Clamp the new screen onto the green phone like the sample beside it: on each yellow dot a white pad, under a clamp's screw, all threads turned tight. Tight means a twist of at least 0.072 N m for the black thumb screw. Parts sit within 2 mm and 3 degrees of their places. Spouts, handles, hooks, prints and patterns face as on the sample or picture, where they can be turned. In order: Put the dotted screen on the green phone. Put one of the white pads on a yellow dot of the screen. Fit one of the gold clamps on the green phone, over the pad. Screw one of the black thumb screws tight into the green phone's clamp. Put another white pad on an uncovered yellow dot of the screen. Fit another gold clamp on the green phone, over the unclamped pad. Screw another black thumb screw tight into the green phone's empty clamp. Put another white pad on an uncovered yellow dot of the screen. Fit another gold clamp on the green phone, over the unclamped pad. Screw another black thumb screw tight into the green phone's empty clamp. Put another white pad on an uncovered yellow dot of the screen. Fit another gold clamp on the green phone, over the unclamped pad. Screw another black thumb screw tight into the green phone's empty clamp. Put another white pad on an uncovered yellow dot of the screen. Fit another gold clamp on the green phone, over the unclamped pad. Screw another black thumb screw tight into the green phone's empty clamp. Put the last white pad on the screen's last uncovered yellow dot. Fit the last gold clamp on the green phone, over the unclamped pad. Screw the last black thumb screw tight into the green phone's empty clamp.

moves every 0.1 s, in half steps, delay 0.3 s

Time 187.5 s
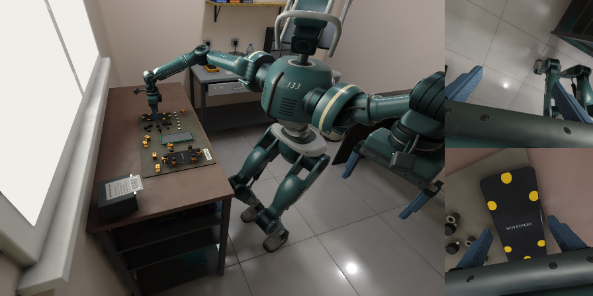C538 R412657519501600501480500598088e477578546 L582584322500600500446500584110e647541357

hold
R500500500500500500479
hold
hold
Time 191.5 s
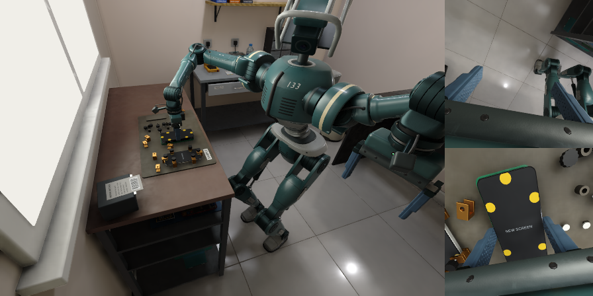C538 R450655469501600501468500595074e472574536 L582584322500600500446500584110e647541357

R500504500
hold
R500502500501498498510
R500502500501498498509
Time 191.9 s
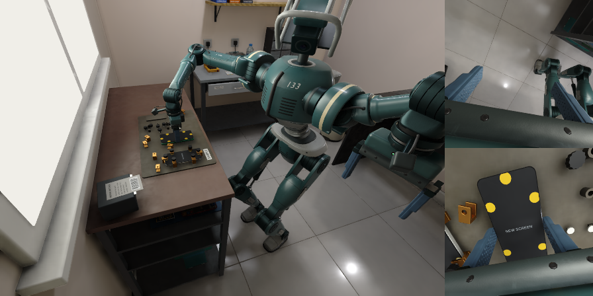C538 R449657468500600500468500595074e471575535 L582584322500600500446500584110e647541357

R500500500500500500500
hold
hold
hold
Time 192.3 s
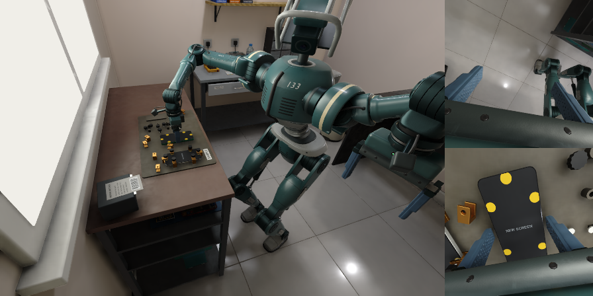C538 R449657468501600501467500594083e471575534 L582584322500600500446500584110e647541357

R500490503
R501482511e507488513
R500480528
R499486546500500500460
R499494561500500500460
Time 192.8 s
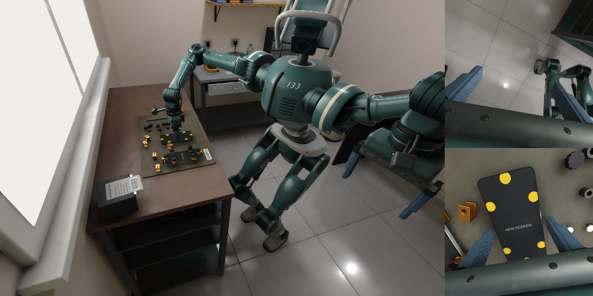C538 R449656469501600501467500594083e471574535 L582584322500600500446500584110e647541357

R500498570500500500460
R498500566500500500460
R498500553502500501460
R499502536503500500466
